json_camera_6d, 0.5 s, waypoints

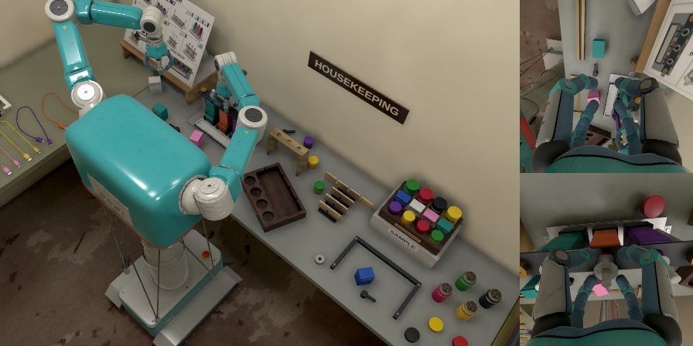R -127 -268 1857, -4 56 83, -2 83 -56, 45, tips 0 -29 123, 29 0 123, 0 29 123, -29 0 123. L -374 -394 1787, -4 57 82, -21 -81 55, 35, tips 0 24 123, 24 0 123, 0 -24 123, -24 0 123. Base. Camera 1545, 4 -56 -83
{"right": {"position": [-0.127, -0.268, 1.857], "rotation": [0.999, 0.038, 0.023, -0.019, 0.827, -0.563], "gripper": 0.045, "thumb": [0.000, -0.029, 0.123], "index": [0.029, 0.000, 0.123], "middle": [0.000, 0.029, 0.123], "ring": [-0.029, 0.000, 0.123]}, "left": {"position": [-0.374, -0.394, 1.787], "rotation": [-0.977, 0.152, -0.149, -0.210, -0.807, 0.552], "gripper": 0.035, "thumb": [0.000, 0.024, 0.123], "index": [0.024, 0.000, 0.123], "middle": [0.000, -0.024, 0.123], "ring": [-0.024, 0.000, 0.123]}, "base": [0.000, 0.000, 0.000]}

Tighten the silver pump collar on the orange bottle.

{"right": {"position": [-0.127, -0.268, 1.857], "rotation": [0.999, 0.037, 0.022, -0.018, 0.827, -0.561], "gripper": 0.029, "thumb": [0.000, -0.020, 0.123], "index": [0.022, 0.000, 0.123], "middle": [0.000, 0.022, 0.123], "ring": [-0.021, 0.000, 0.123]}, "left": {"position": [-0.374, -0.394, 1.786], "rotation": [-0.977, 0.153, -0.149, -0.210, -0.807, 0.551], "gripper": 0.035, "thumb": [0.000, 0.024, 0.123], "index": [0.024, 0.000, 0.123], "middle": [0.000, -0.024, 0.123], "ring": [-0.024, 0.000, 0.123]}, "base": [0.000, 0.000, -0.001]}
